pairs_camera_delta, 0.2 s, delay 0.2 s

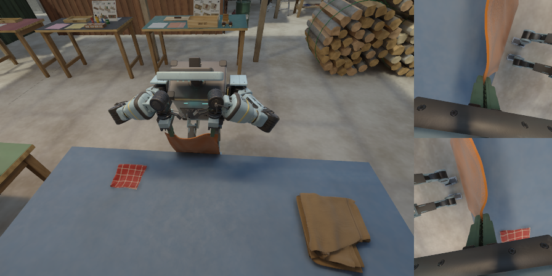R -183 -22 987, 13 69 71, -8 72 -68, 3. L 29 -21 968, -4 71 70, 9 -70 71, 2. Base. Camera 1736, -4 -69 -72

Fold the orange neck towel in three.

R: position x=-4 y=+19 z=-30 rotation rx=-3.2 ry=-0.1 rz=+0.2 grip=+3 | L: position x=-3 y=+22 z=-27 rotation rx=-3.0 ry=+0.1 rz=+0.3 grip=-2 | base forward=+0 left=+0 turn_left=+0.0
